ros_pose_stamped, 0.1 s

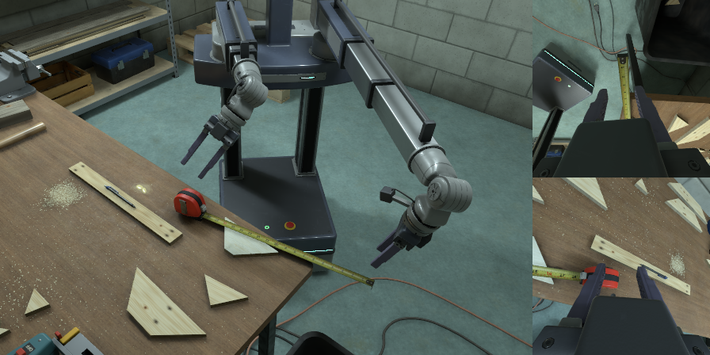R 577 -291 169, 32 -64 -70, -49 -74 46, 44. L 848 120 112, -19 -30 -93, 84 -54 0, 39. Camera 1429 -214 862, -75 10 -65, 11 99 2
right_pose: {position: {x: 0.5773, y: -0.2905, z: 0.1685}, orientation: {x: 0.901, y: -0.189, z: 0.241, w: 0.307}}
right_gripper: {position: 0.0445}
left_pose: {position: {x: 0.8478, y: 0.1199, z: 0.1116}, orientation: {x: 0.864, y: 0.470, z: -0.160, w: 0.087}}
left_gripper: {position: 0.0386}

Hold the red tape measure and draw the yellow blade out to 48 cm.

right_pose: {position: {x: 0.5770, y: -0.2906, z: 0.1751}, orientation: {x: 0.903, y: -0.189, z: 0.238, w: 0.304}}
left_pose: {position: {x: 0.8476, y: 0.1189, z: 0.1194}, orientation: {x: 0.864, y: 0.471, z: -0.157, w: 0.085}}
